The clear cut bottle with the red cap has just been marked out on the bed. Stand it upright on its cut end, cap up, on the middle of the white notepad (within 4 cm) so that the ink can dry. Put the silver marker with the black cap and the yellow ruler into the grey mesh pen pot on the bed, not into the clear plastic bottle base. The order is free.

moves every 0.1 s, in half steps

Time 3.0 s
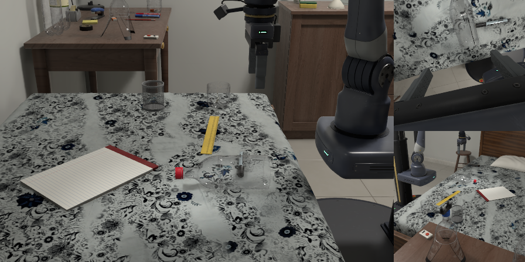C523 R533576498500600500500500600110e601498545

R500500502500500500460
R493506503500500500460
R483518505500500500460
R466538508500500500467
R447556510
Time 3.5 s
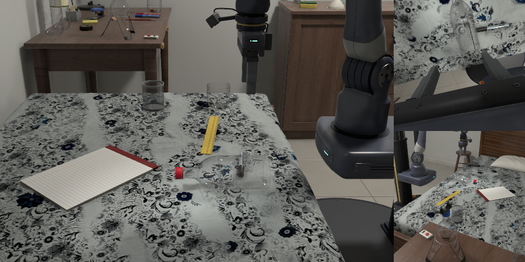C523 R528582499500600501500499600076e598500543

R433566511500498500500
R428570513
R428572513500498502500
R428572513
R430568513498498502500
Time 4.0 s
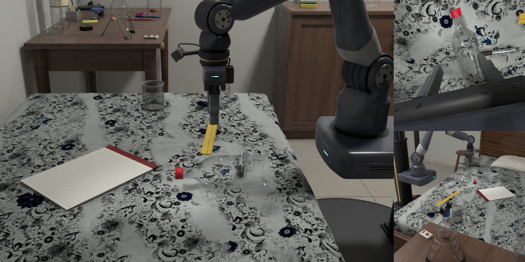C523 R508602503500600500499500600066e579508537

R430570513
R432572513500498500500
R439570511
R451564509500498502500
R470554506
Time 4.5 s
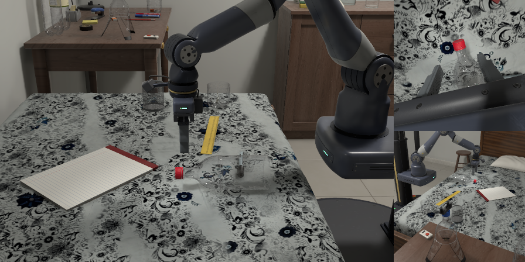C523 R492621505501600500497500600066e562521533

R485542503
R496528501
R500514502
hold
hold
hold
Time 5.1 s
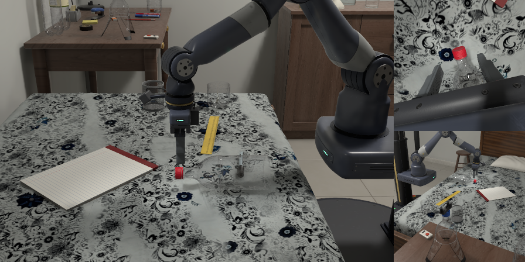C523 R490627506500600500497500600066e558525532

hold
hold
R504496503
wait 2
R502500500500500500488
R502512500
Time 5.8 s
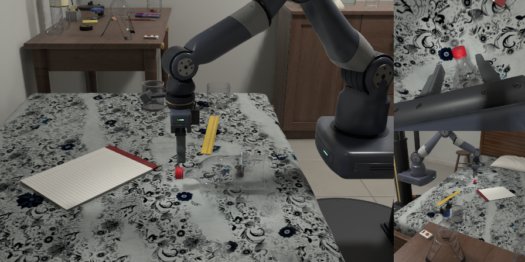C523 R491627506500600500497500600055e558525533

R500526500
R500544502
R500554502
R500554502
R502544502
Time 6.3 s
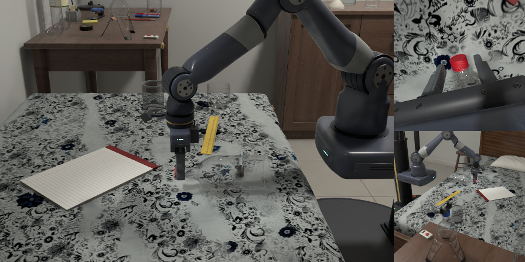C523 R490640506500600500497500600054e554530531

R502530502
R502518502
hold
R502500500
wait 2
R500498502500498500468
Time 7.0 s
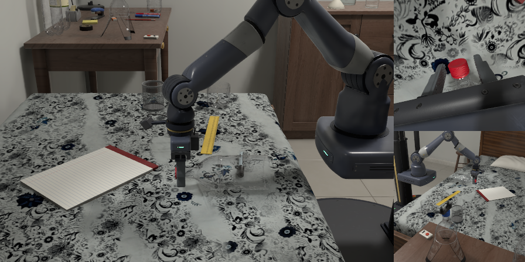C523 R490644506500600500497500600054e552532530

hold
hold
R502498500
hold
hold
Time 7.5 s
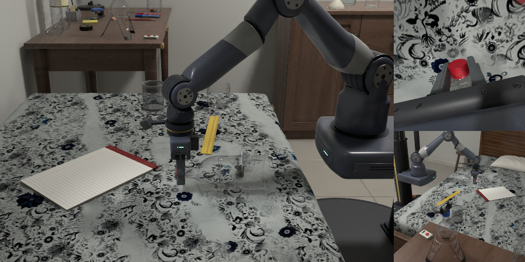C523 R490644506500600500496500600031e552533530

hold
hold
R500480502
R497460504500500502500
R484436507498498510500
R472418509499496516500
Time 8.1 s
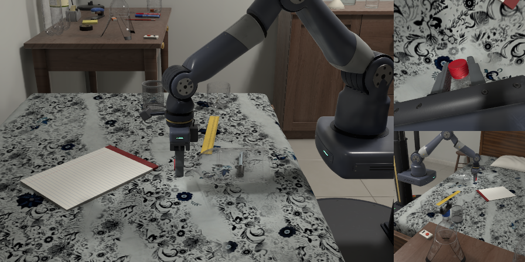C523 R489636506497600500495500600031e555528532

R463412511499492524500
R457420514498490532500
R455430514495490534500
R453434513495490534500
R448436514495490536500
